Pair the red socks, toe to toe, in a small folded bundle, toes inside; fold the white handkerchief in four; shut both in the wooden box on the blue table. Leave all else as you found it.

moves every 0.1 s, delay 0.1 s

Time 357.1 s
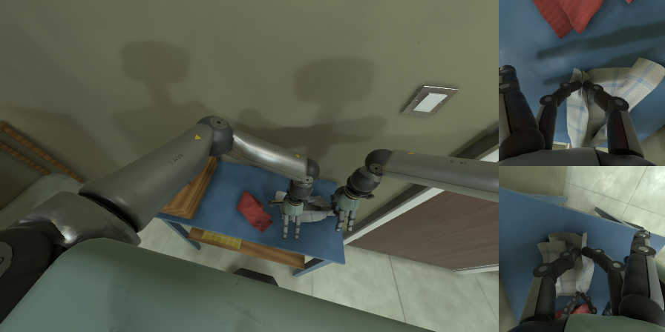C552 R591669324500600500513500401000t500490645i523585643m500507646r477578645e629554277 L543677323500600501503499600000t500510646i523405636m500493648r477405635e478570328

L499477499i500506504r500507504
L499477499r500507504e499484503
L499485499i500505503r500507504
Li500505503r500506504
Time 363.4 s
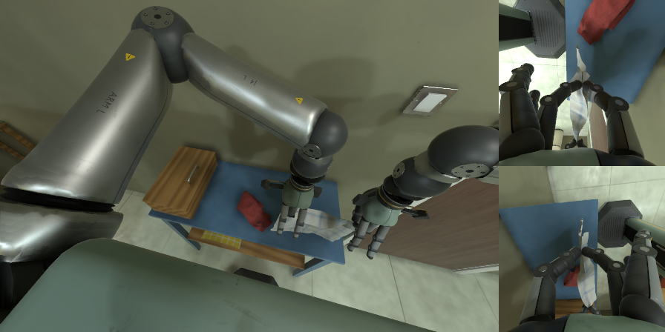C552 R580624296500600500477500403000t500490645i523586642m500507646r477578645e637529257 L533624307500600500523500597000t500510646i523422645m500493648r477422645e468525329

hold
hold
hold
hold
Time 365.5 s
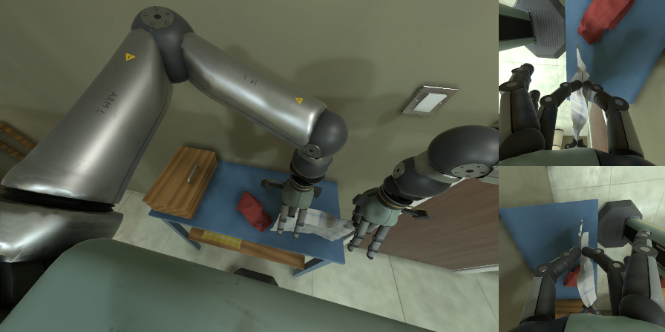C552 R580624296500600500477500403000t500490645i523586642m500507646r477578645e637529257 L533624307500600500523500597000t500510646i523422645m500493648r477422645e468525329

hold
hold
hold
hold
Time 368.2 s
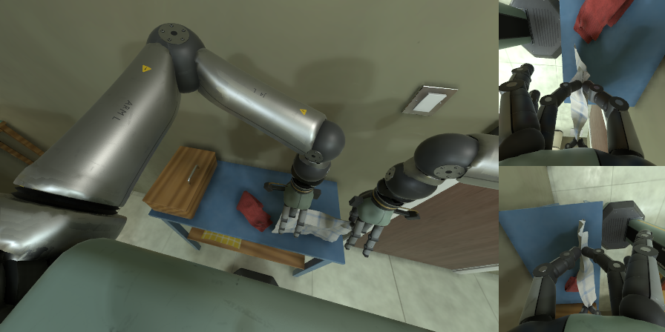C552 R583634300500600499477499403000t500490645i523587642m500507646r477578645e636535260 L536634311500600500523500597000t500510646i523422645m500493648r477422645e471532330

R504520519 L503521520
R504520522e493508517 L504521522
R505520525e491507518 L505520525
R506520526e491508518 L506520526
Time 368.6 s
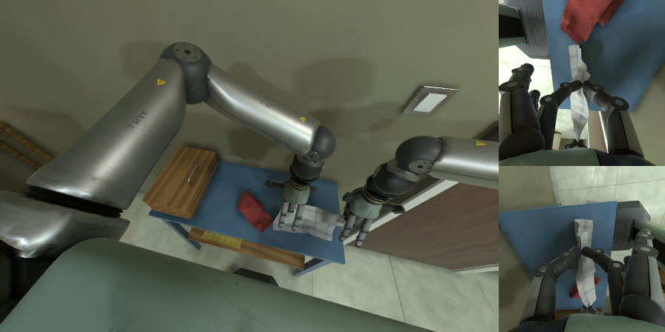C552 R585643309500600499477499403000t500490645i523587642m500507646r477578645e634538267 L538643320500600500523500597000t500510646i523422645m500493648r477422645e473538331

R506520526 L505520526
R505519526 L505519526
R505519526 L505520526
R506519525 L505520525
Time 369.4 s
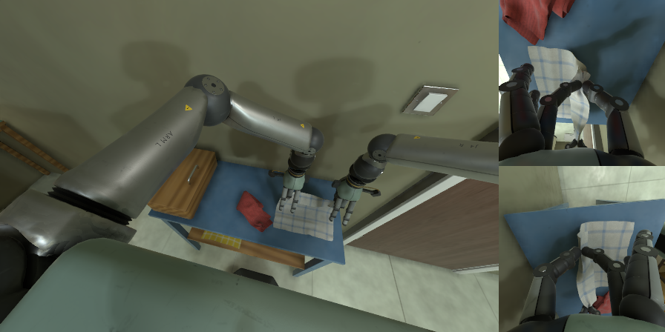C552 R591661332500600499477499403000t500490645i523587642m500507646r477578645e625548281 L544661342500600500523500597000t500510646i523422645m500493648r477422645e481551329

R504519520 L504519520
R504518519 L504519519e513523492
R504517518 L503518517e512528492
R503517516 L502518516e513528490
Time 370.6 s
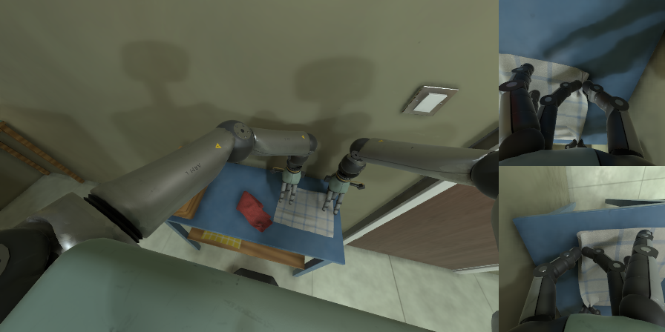C552 R594677347500600500477500403000t500490645i523587642m500507646r477578645e614559291 L547677358500600500523500597000t500510646i523422645m500493648r477422645e491569322

hold
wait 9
R500500501 L499500501
R500502503t500524487i500503498m500467478 L499501503t500472484m500539474
R500501503t500515492i500504497m500477486r500506497 L499501503t500482490i500494497m500527483r500493497
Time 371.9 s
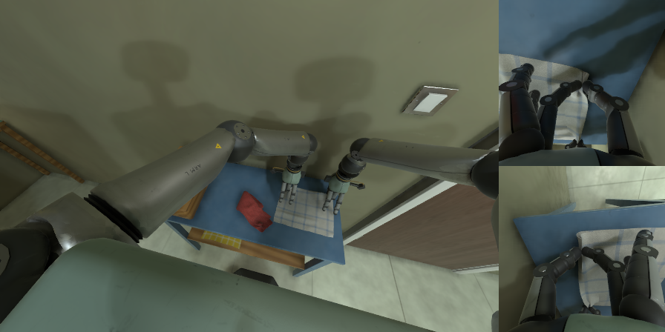C552 R594678348500600500477500403000t500490645i523587642m500507646r477578645e614559291 L547678358500600500523500597000t500510646i523422645m500493648r477422645e492570321

R500500502t500496498i500507495m500500497r500514492 L499500502t500502497i500484491m500502495r500484491
R500499502t500484500i500512491m500517500r500518490 L499499501t500516499i500483490m500484499r500484491
Rt500481501i500512491m500521501r500519487 L499499501t500519499i500487491m500480499r500487491
R499499501 L498499501t500518500i500489491m500480501r500488490
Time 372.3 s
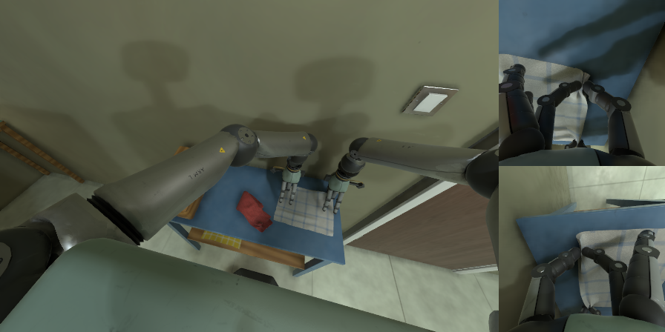C552 R595678349500600500477500403012t500484644i523593637m500513645r477593637e613560292 L548678360500600500523500597011t500516645i523408637m500487646r477408637e493571320

R499499502t500491501m500509501r500507494 L498499501t500509500i500492494m500491501
R500499502t500497500i500504497m500502500 L499498501i500494495
R500499502i500504496 L499498501i500497498r500498499
Ri500504496r500501499 L499499500
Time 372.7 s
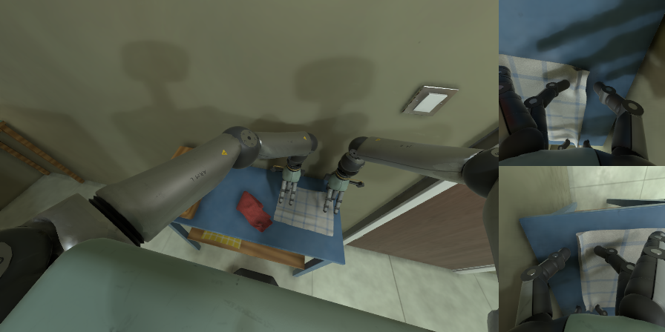C552 R595678350500600500477500403036t500472645i523599632m500526647r477602630e612560292 L548678361500600500523500597037t500528645i523398630m500473647r477398629e495571318

R499498501 L498499501r500499500
R500498502 L498499500
R500499502 L498499501
R500499501 L498499501
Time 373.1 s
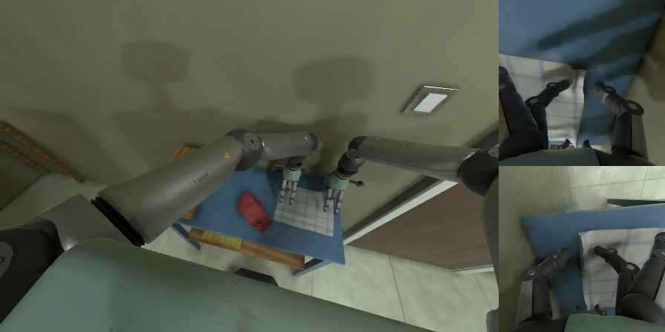C552 R595678351500600500477500403036t500473645i523602629m500526646r477602629e611560293 L548678362500600500523500597037t500528645i523397629m500474647r477397629e496572317

R499499501
R499498502 L498498500
R499497501 L498496500
R499486499e503498498 L497486498
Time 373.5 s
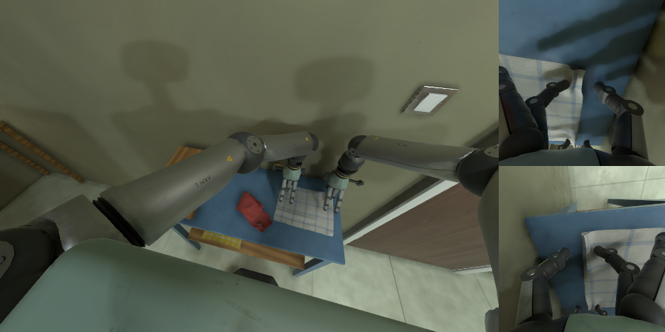C552 R595678352500600500477500403036t500473645i523602629m500526646r477602629e611560293 L549678363500600500523500597037t500528645i523397629m500474647r477397629e497573316

R498474496 L496475495
R497471489 L494471489
R494474482 L491474481499500500500
R492479474 L489478475
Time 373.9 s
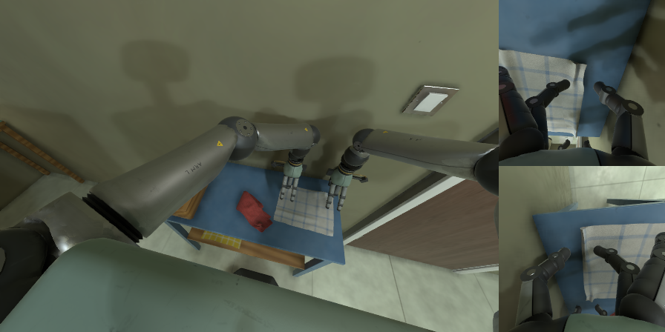C552 R595668349500600500477500403036t500473645i523602629m500526646r477603629e617554289 L547668360500600501523499597037t500528645i523397629m500474647r477397629e488563325

R491482469 L487482470
R491485466 L486485466
R491487466 L486487466
R493492478 L490492478
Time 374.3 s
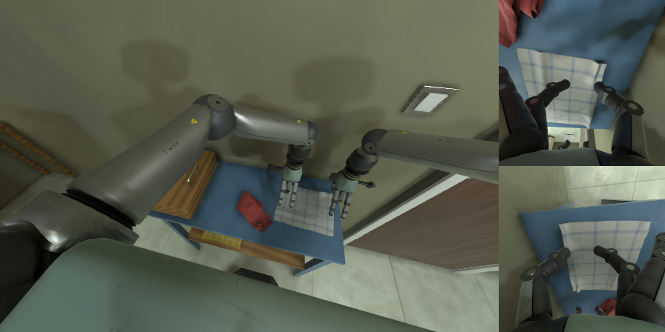C552 R592661336500600500477500403036t500473645i523602629m500526646r477603629e625550281 L542661347500600500523500597037t500528645i523397629m500474647r477397629e476557331

hold
R499500499 L499499500
hold
R499501499t500499500 L499502499
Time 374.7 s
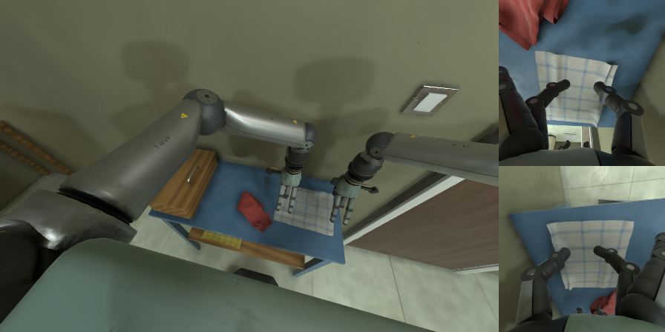C552 R591660333500600500477500403036t500473645i523602629m500526646r477603629e626550280 L541660344500600500523500597037t500528645i523397629m500474647r477397629e475556331

R499513497500502500500 L500514499500502500500
R499527496500503500500 L501527500500503500500
R500531496500503500500 L501530502501503500500
R499527498500503500500 L502527502
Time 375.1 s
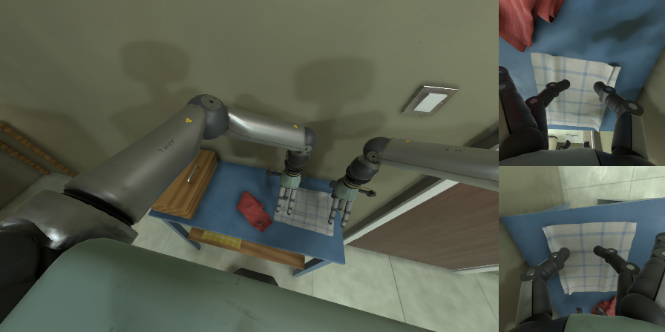C552 R591668332500600500474500403036t500472645i523602629m500526646r477603629e625555281 L542668344500600500526500597037t500528645i523397629m500474647r477397629e478562330

R499522498e493510507 L500522500500502500500
R498518498e493509507 L499519499
R499514499 L498515500
R499511499 L499512499
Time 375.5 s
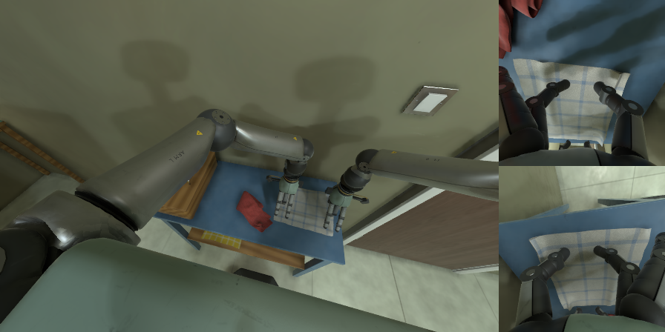C552 R591678331500600499472499404037t500472645i523602629m500526646r477603629e623560283 L542678345499600500528500596037t500528645i523397629m500474647r477397629e481568328

R499506499 L500506499
hold
R499501499
Rm500501500
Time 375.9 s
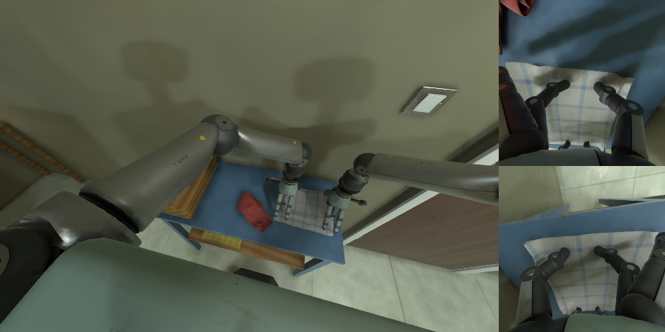C552 R591680332500600500472500404036t500472645i523602629m500526646r477603629e623561283 L542680345500600500528500596037t500528645i523397629m500474647r477397629e482569328

Rm500501501
hold
R499502499t500501501m500499501 Lt500499500m500502500
Rt500504500m500496500 Lt500495500m500505500
hold
Rt500505500m500495500 Lm500505500
Rt500505500m500496500 Lt500495500m500505500
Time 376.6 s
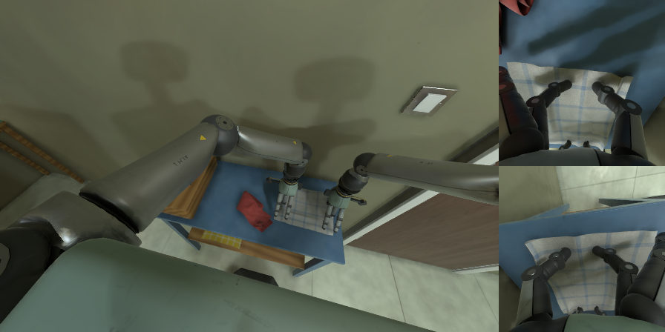C552 R591680332500600500472500404031t500474645i523602629m500523646r477603629e623561283 L543680345500600500528500596029t500524645i523397629m500478646r477397629e482569327

Rm500496500 Lm500505500
Rt500504500m500496500 Lt500496500m500504500
Rt500504500m500496500 Lt500496500m500504500
Rt500504500m500496500 Lt500496500m500504500
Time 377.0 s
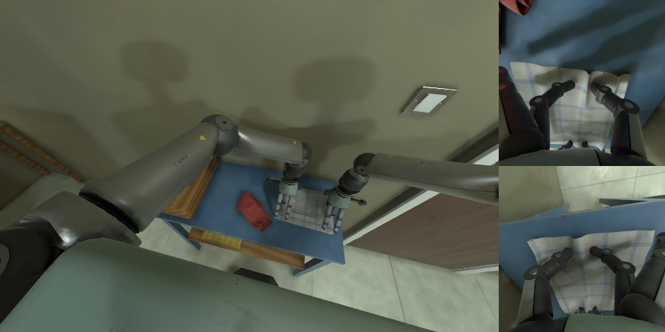C552 R591680332500600500472500404022t500478645i523602629m500518646r477603629e623561283 L543680345500600500528500596020t500520645i523397629m500483646r477397629e482569327

Rt500504500m500496500 Lt500496500m500504500
Rt500504501m500496501 L498502498500500500500t500496500m500504500
Rm500496501 Lt500496500m500504500
Rt500504500m500496500 Lm500504501
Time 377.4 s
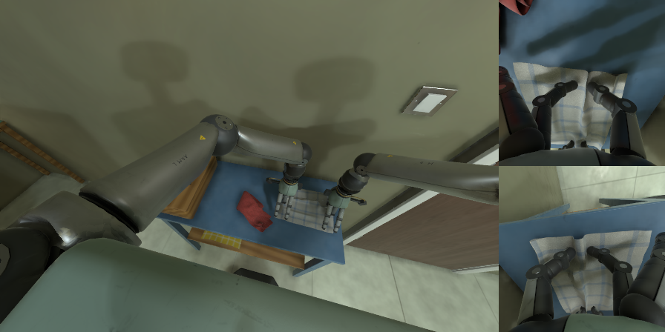C552 R591680332500600500472500404014t500482645i523602629m500514647r477603629e623561283 L543680345500600501528499596011t500516644i523397629m500487646r477397629e481569328

Rt500505500m500495500 Lt500496501m500504501
Rt500505500m500495500 Lm500504501
Rm500495500 Lt500496500m500504500
Rt500499500m500495500 L498502499t500495500m500505500
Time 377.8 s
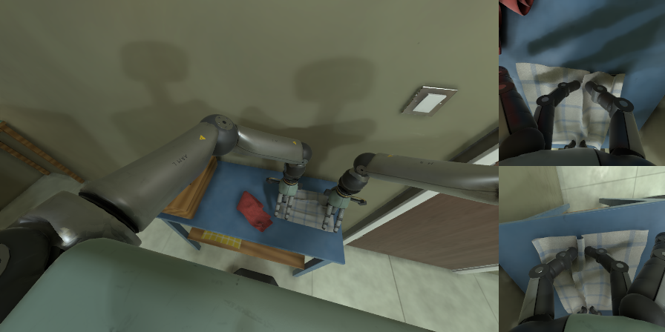C552 R591680332500600500472500404009t500485645i523602629m500511647r477603629e623561284 L543680346500600501528499596005t500514645i523397629m500491647r477397629e481569328

Rt500506498i500499501m500491497r500499501 Lt500494500m500506500
Rt500516493i500496503m500477488r500495504 Lm500503500
Rt500525488i500494505m500467479r500494505 Lt500494499m500500499
Rt500526487i500494505m500467478r500494505 Lt500493497m500510496r500501501
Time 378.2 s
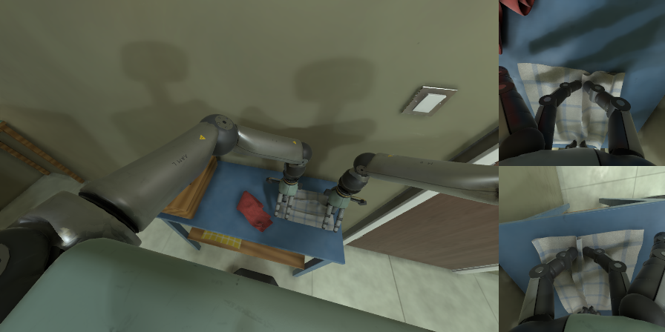C552 R591680332500600500472500404000t500487644i523599631m500504644r477599632e623561284 L543680346500600500528500596001t500511646i523397629m500492647r477397629e481569328

Ri500494505m500471481r500494505 Lt500485492i500503503m500524487r500503503
Ri500494505r500494505 Lt500478487i500506505m500535478r500506505
Ri500493505r500493505 Lt500476486i500506505m500537475r500508506
R499500498i500493504r500493504 L498500498i500506505r500507505
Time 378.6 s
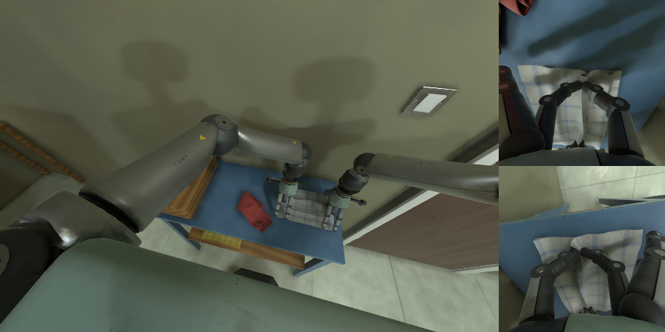C552 R591680332500600500472500404000t500487644i523592637m500504644r477592638e623561283 L543680345500600500528500596000t500506643i523402633m500497645r477403634e481569328

R499492498i500493504r500494504 L499491499i500506505m500532478r500506505
R499482498i500493504r500494504 L499481499i500506505r500507504
R499475499i500493504r500494504 L498475499i500506504m500533477r500507504
R499476498i500493504r500497502 L498476498i500504503r500504503
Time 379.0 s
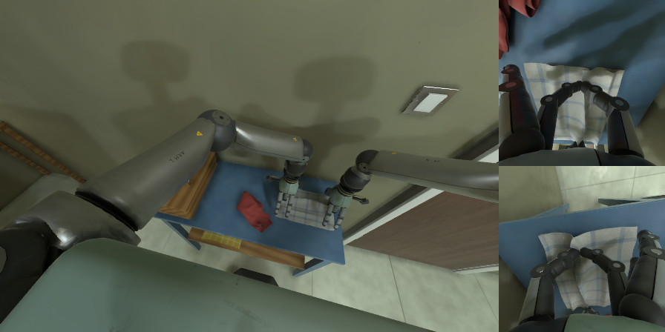C552 R591674331500600500472500404000t500487644i523584642m500504644r477585643e624557281 L542674345500600500528500596000t500506643i523409639m500496646r477412641e479565329

R499485499i500494503 L498485499i500503502m500534476
Rr500501499 Li500503502
Rr500502499 Li500501501
Rr500501499 Li500501501
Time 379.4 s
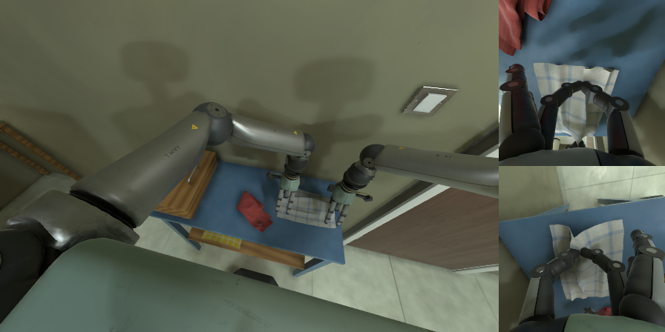C552 R591671331500600500472500404000t500487644i523578645m500504644r477584643e625556281 L542670345500600500528500596000t500506643i523412641m500496646r477412640e478563329

Lt500480488m500533476
Rr500501499 Lt500485491i500503502m500526483r500503502
Rr500498501 L500500499t500489493i500501500m500521486r500501501
Rr500497501 L501503500500499500500t500501497i500494496m500505494r500496497
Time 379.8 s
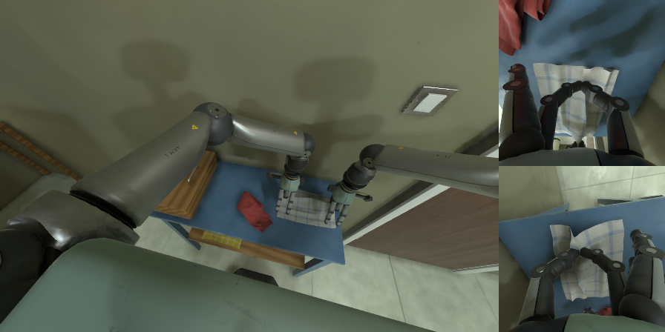C552 R591671331500600500472500404000t500487644i523578645m500504644r477585642e625556281 L542671345500600500528500596000t500507643i523413642m500496646r477413641e479563329

L502505500t500513500i500491493m500488500r500491494
Rr500497501 L502505499500498500500t500516501i500483487m500482502r500485488
Rr500496502 L502504499r500486489
L501504499500498499500t500508502m500491502
